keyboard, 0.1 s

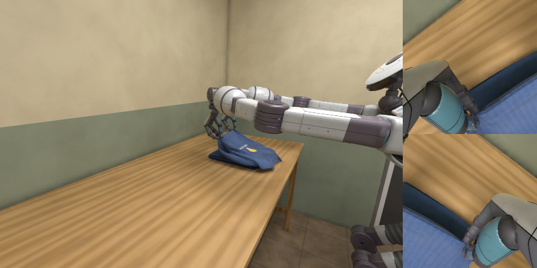R 224 306 1335, 43 86 -28, -72 51 47, 0, tips 21 48 153, 30 66 155, 6 63 153. L 104 308 1162, 42 86 -28, 72 -51 -47, 0, tips 22 -39 154, 31 -58 153, 6 -59 154. Base. Camera 454, 0 24 97, 100 0 0

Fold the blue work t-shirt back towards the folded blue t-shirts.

R> a4 f8 w2 k1 l1 L> a4 f8 w2 k1 l1
